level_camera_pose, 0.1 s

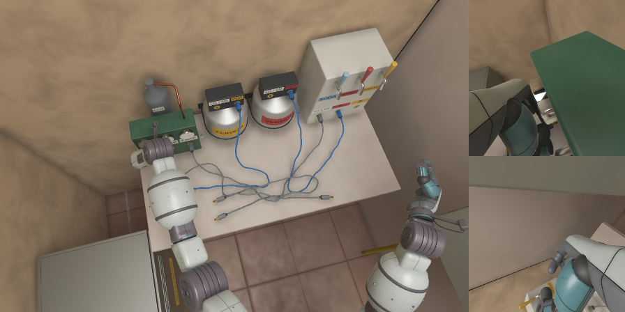R 575 885 337, -10 -25 96, 63 73 26, 17, tips 24 32 133, 25 85 136, 9 54 93. L -330 1173 449, 17 94 29, 95 -24 21, 2, tips 21 -42 133, 27 -72 136, 9 -56 79. Base. Camera 1243, 0 93 37, 100 0 0
R644721334490475596563573526017t500500500i500500500m500500500 L417793362517594529595476521002t500500500i500500500m500500500 B500500500

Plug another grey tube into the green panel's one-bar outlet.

Rm500500499 L417793365518594530594475522000t507479489i505522486m500500501
